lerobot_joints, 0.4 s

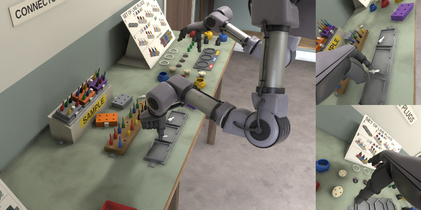R joints 0 -10 110 -11 -60 2, 514 -233 142, 23 0 -97, 97 -10 23, 96, tips 15 -12 123, 26 105 124, 5 106 125, -16 106 122, -40 102 103. L joints -22 24 118 35 -69 -21, 318 313 40, -16 3 -99, -84 52 16, 0, tips 14 -35 124, 21 -54 126, 5 -44 63, -12 -42 56, -28 -39 51. Torso joints 547. Base. Camera -195 1067 786, 47 -68 -56, -82 -57 0
{"right_j1.pos": 0.0, "right_j2.pos": -10.2, "right_j3.pos": 110.1, "right_j4.pos": -11.3, "right_j5.pos": -59.6, "right_j6.pos": 2.3, "right_grip.pos": 100, "right_thumb_x.pos": 15.0, "right_thumb_y.pos": -12.0, "right_thumb_z.pos": 123.1, "right_index_x.pos": 25.9, "right_index_y.pos": 105.4, "right_index_z.pos": 124.4, "right_middle_x.pos": 5.0, "right_middle_y.pos": 106.3, "right_middle_z.pos": 125.3, "right_ring_x.pos": -16.1, "right_ring_y.pos": 106.2, "right_ring_z.pos": 121.7, "right_little_x.pos": -39.7, "right_little_y.pos": 102.0, "right_little_z.pos": 103.2, "left_j1.pos": -21.9, "left_j2.pos": 24.3, "left_j3.pos": 118.4, "left_j4.pos": 35.4, "left_j5.pos": -69.0, "left_j6.pos": -20.7, "left_grip.pos": 0, "left_thumb_x.pos": 13.9, "left_thumb_y.pos": -35.0, "left_thumb_z.pos": 124.4, "left_index_x.pos": 21.1, "left_index_y.pos": -54.5, "left_index_z.pos": 125.6, "left_middle_x.pos": 5.0, "left_middle_y.pos": -44.4, "left_middle_z.pos": 63.0, "left_ring_x.pos": -11.7, "left_ring_y.pos": -42.0, "left_ring_z.pos": 56.0, "left_little_x.pos": -27.6, "left_little_y.pos": -39.5, "left_little_z.pos": 51.0, "t1.pos": 546.8, "forward.pos": 0.0, "left.pos": 0.0, "turn_left.pos": 0.0}

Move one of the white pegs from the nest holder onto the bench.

{"right_j1.pos": 0.0, "right_j2.pos": -10.3, "right_j3.pos": 110.0, "right_j4.pos": -11.4, "right_j5.pos": -59.6, "right_j6.pos": 2.3, "right_grip.pos": 100, "right_thumb_x.pos": 15.0, "right_thumb_y.pos": -12.0, "right_thumb_z.pos": 123.1, "right_index_x.pos": 25.9, "right_index_y.pos": 105.4, "right_index_z.pos": 124.4, "right_middle_x.pos": 5.0, "right_middle_y.pos": 106.3, "right_middle_z.pos": 125.3, "right_ring_x.pos": -16.1, "right_ring_y.pos": 106.2, "right_ring_z.pos": 121.8, "right_little_x.pos": -39.7, "right_little_y.pos": 102.0, "right_little_z.pos": 103.2, "left_j1.pos": -23.6, "left_j2.pos": 25.8, "left_j3.pos": 116.8, "left_j4.pos": 20.0, "left_j5.pos": -66.2, "left_j6.pos": 8.1, "left_grip.pos": 0, "left_thumb_x.pos": 18.4, "left_thumb_y.pos": -51.0, "left_thumb_z.pos": 119.3, "left_index_x.pos": 20.1, "left_index_y.pos": -40.0, "left_index_z.pos": 118.9, "left_middle_x.pos": 5.0, "left_middle_y.pos": -44.5, "left_middle_z.pos": 63.0, "left_ring_x.pos": -11.6, "left_ring_y.pos": -42.1, "left_ring_z.pos": 55.9, "left_little_x.pos": -27.4, "left_little_y.pos": -39.5, "left_little_z.pos": 51.0, "t1.pos": 546.8, "forward.pos": 0.0, "left.pos": 0.0, "turn_left.pos": 0.0}
